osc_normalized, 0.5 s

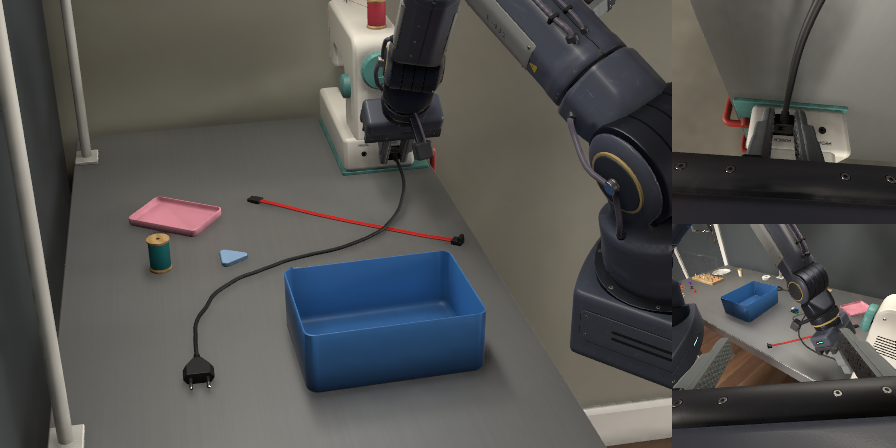R 438 -191 246, 4 97 -24, 100 -3 4, 110. L 598 -54 36, 45 -37 -82, 64 77 0, 19. Camera -365 1174 700, 59 -67 -45, -76 -65 -3

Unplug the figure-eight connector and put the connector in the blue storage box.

[-0.012, 0.015, 0.005, 0.000, 0.000, 0.001, -1.00, -0.178, 0.150, 0.002, -0.002, -0.003, 0.004, 1.00]
